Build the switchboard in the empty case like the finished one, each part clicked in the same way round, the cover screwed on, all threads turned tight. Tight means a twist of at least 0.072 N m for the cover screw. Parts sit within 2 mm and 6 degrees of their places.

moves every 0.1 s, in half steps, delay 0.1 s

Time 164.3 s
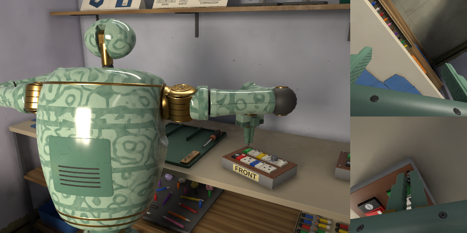C518 R577631557500600500591500541008e583565485 L374619593500600500402500481110e319572547

R500508500
R500508500
R498510499
R498510499
R499508497
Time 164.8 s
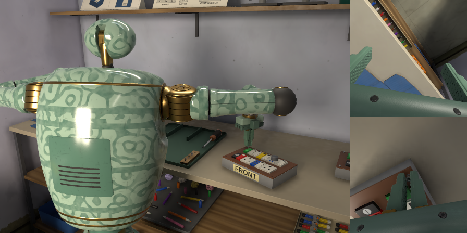C518 R577634557500600500591500541008e583565486 L374619593500600500402500481110e319572547

R501508498
hold
R500498500
hold
hold
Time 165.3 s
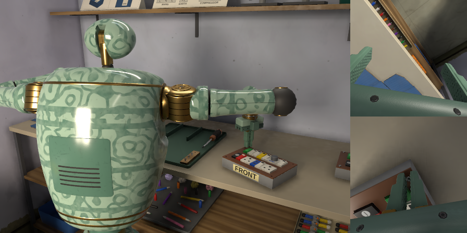C518 R577635557500600500591500541008e583565486 L374619593500600500402500481110e319572547

hold
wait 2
R500500500500530500500
R500500500500562500500
R500500500500588500500
R500500500500602500500
